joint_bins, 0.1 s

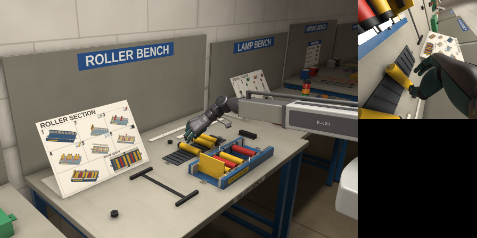R joints 1 83 190 43 -57 -114, 821 88 80, 55 -5 -84, 8 100 -1, 37, tips 15 22 122, 23 74 123, 6 73 123, -8 32 79, -18 32 70. Torso joints 694. Base. Camera -115 1110 704, 66 -66 -35, -70 -71 1

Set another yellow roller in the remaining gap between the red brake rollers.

129 127 133 131 123 121 102 128 128 128 128 128 128 128 128 128 128 128 128 128 128 128 128 128 128 128
